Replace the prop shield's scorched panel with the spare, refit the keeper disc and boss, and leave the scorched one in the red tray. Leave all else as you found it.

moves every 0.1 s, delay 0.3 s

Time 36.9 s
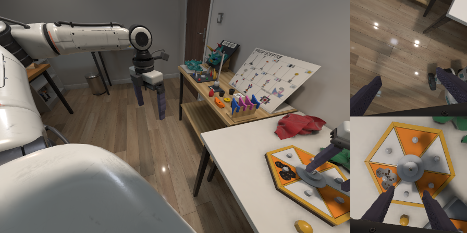C540 R613595294499600500571500429066e610524218 L474582357500600500574500433128e407514325

hold
R501500500
hold
R501503500
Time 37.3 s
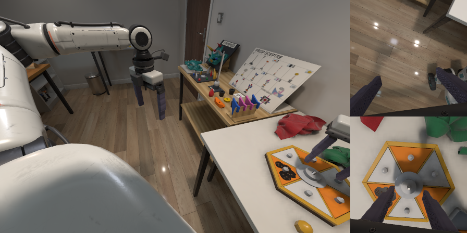C540 R619598302499600500566500425066e604528228 L474582357500600500574500433128e406514325

R501514501
R500525501
R500524500
R500517500
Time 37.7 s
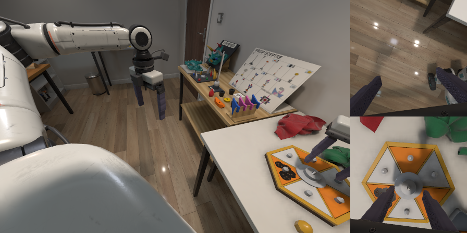C540 R619599302500600500566500425066e604528228 L474582357500600500574500433128e407514325

R500511500e499500501
R500506500e499498501
hold
R500500500
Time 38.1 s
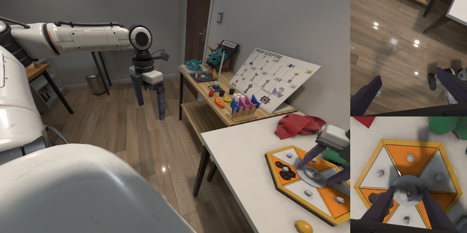C540 R619608302499600500566500425066e605533229 L474582357500600500574500433128e406514325

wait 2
R500500500500500500460
R500500500500500500460
R500500500500500500460
hold
R500500500500500500460
